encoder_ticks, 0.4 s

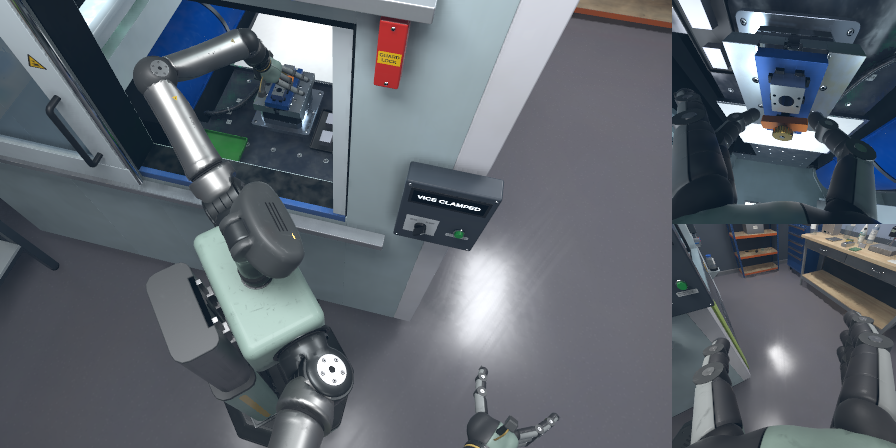R joints 61 145 -67 138 0 22 -172, 399 -454 365, 90 27 -35, 32 -94 9, 126, tips 0 -75 145, 23 74 147, 0 74 147, -23 74 147. L joints 18 122 -38 97 -49 15 51, 406 717 198, 34 22 -92, -71 70 -9, 56, tips 0 38 145, 23 -95 135, 0 -36 147, -23 -103 129. Torso joints 716. Base. Camera 22 -381 1349, 23 41 -88, 88 -48 0
2739,3695,1285,3614,2044,2297,89,126,0,-75,145,23,74,147,0,74,147,-23,74,147,2256,3432,1619,3149,1495,2215,2623,56,0,38,145,23,-95,135,0,-36,147,-23,-103,129,716,0,0,2048

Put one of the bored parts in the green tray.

2739,3695,1285,3614,2044,2297,89,126,0,-75,145,23,74,147,0,74,147,-23,74,147,2264,3432,1614,3154,1494,2207,2641,56,0,38,145,23,-100,131,0,-36,146,-23,-103,129,716,0,0,2048
